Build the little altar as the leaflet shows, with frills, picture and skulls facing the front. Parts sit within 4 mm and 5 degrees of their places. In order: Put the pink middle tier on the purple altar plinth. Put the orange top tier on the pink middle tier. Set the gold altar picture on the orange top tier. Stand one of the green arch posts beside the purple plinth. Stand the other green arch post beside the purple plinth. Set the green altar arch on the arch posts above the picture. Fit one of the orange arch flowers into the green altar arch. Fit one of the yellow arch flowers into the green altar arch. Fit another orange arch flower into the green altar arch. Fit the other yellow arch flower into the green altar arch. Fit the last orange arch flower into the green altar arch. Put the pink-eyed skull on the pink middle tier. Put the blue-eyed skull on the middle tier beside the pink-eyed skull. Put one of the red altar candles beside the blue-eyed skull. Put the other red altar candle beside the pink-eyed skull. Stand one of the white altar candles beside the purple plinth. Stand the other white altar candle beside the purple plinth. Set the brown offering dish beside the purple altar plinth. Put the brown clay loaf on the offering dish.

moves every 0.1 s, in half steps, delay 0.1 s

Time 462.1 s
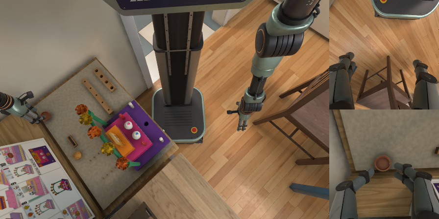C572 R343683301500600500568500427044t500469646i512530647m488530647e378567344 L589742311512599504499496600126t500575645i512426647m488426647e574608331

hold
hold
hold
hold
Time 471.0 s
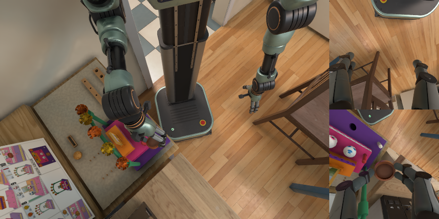C572 R480654268517596477596478482043t500469645i512529647m488530647e451600358 L605742336511599506480496598126t500575645i512426647m488426647e586608352

R462580570525534513500
R462578568523534513500
R461578566523532513500
R465576562521530511500
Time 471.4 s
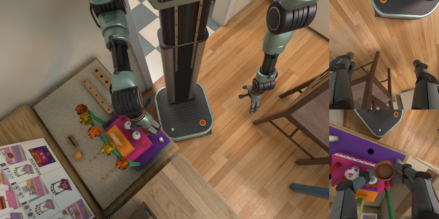C572 R472670282505599491590492456043t500469645i512529647m488530647e452597363 L605742336511599506480496598126t500575645i512426647m488426647e586608352

R476566543514520507500
R487554523508510504500
R494530506
hold
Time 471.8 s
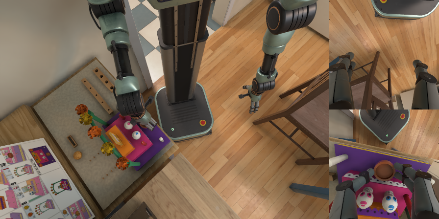C572 R468683290500600500584500445043t500469645i512529647m488530647e451597363 L605742336511599506480496598126t500575645i512426647m488426647e586608352

R500500500
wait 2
R500504502
R500510502
R500512502
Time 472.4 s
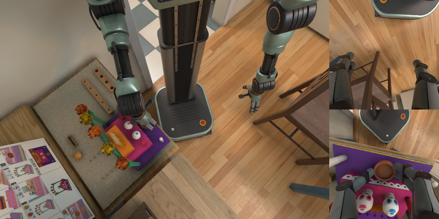C572 R468684290500600500584500445043t500469645i512529647m488530647e451597363 L605742336511599506480496598126t500575645i512426647m488426647e586608352

R500508500
R500508500
R500508500
R498510500
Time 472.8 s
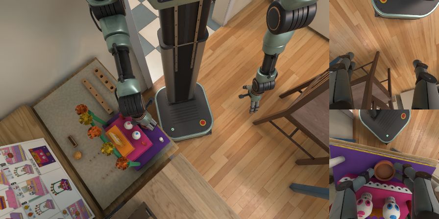C572 R468687291500600500584500445043t500469645i512529647m488530647e452598362 L605742336511599506480496598126t500575645i512426647m488426647e586608352

R498508500
hold
R500500500
hold
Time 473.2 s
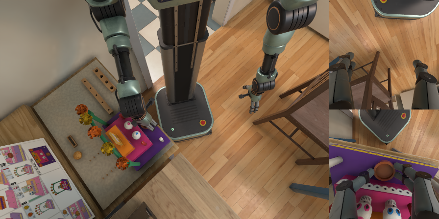C572 R468688290500600500584500445043t500469646i512529647m488530647e452598362 L605742336511599506480496598126t500575645i512426647m488426647e586608352

hold
Rt500503499i500497499m500497499
Rt500501500i500500501m500500501
Rt500499500i500502500m500502500
Rt500498500i500503500m500503500
Rt500496500i500505500m500504500
Rt500496500m500504500
Ri500504500m500505500
Rt500499500i500504500
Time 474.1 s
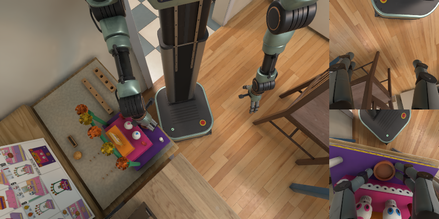C572 R468688291500600500584500445050t500465646i512532647m488533647e452598362 L605742336511599506480496598126t500575645i512426647m488426647e586608352

R500492500m500503500
R500478500i500503500m500501500
R502458498498498500500i500501500m500499500
R506438492498496498500
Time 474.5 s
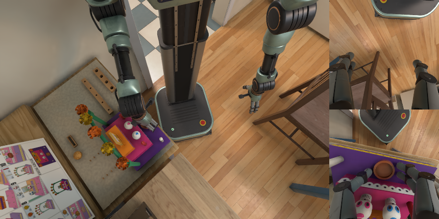C572 R468686290500600500584500445055t500464646i512536647m488537647e451598362 L605742336511599506480496598126t500575645i512426647m488426647e586608352

R513420479494488494500i500499500
R522410465489478489500m500499500
R530406454485472485500
R531404450483470483500
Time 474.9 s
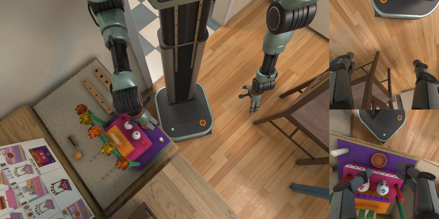C572 R470671286505600495588494453055t500464646i512536647m488536647e450596364 L605742336511599506480496598126t500575645i512426647m488426647e586608352

R533402448483470483500
R533400448483468483500
R531402448483470483500
R525404447483470485500
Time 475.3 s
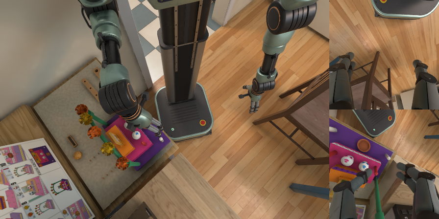C572 R477651275518597486594479474054t500464646i512536647m488535647e445598360 L605742336511599506480496598126t500575645i512426647m488426647e586608352

R515406443481468491500
R497410436478468499500
R474422429474472507500
R448438427473476517500
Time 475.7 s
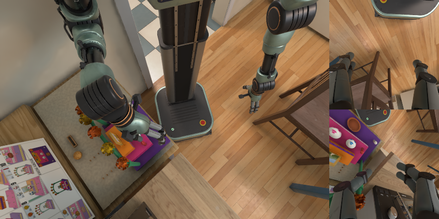C572 R480632263528593478596471499054t500464646i512536647m488535647e432600345 L605742336511599506480496598126t500575645i512426647m488426647e586608352

R430456428471480526500
R418470430470486530500
R412486435472490530500
R411500437475494525500
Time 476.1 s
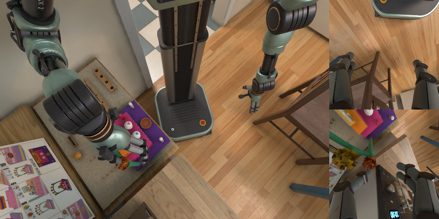C572 R467622248517591463598489517054t500464646i512536647m488535647e408588328 L605742336511599506480496598126t500575645i512426647m488426647e586608352

R413518437481498519500
R415534436487502513500
R419548440492506506500
R423558448498510500500
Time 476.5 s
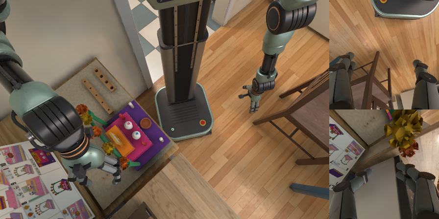C572 R448625234504587451598506520054t500464646i512536647m488535647e391567320 L605742336511599506480496598126t500575645i512426647m488426647e586608352

R424568458502514496500
R422572472506518494500
R419574492512522493500
R421572512516528493500
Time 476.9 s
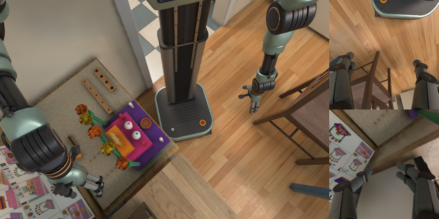C572 R432639225502588452599504511054t500464646i512536647m488535647e392568320 L605742336511599506480496598126t500575645i512426647m488426647e586608352

R422572532520530493500
R426568548522532495500
R427566560526534495500
R429562562526536493500
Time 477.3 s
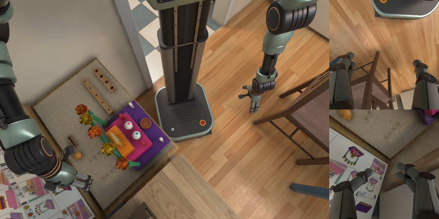C572 R415654231498593464600499490054t500464646i512536647m488535647e392570321 L605742336511599506480496598126t500575645i512426647m488426647e586608352

R429562564526536493500
R429562562526534493500
R429562560526534493500
R429562560526534493500
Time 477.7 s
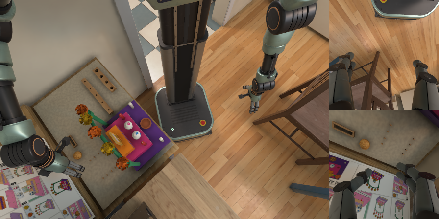C572 R401668244497598483594497465054t500464646i512536647m488535647e393571323 L605742336511599506480496598126t500575645i512426647m488426647e586608352

R439562553524528495500
R460556536516518497500
R479544521508510500500
hold
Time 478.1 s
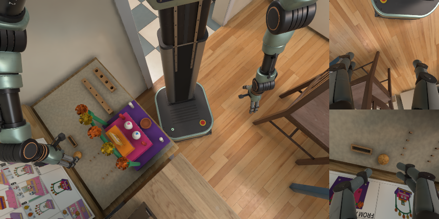C572 R389681255500600499585499448054t500464646i512535647m488535647e399578321 L604742336511599506480496598126t500575645i512426647m488426647e586608352

R498504502
hold
hold
R508512504
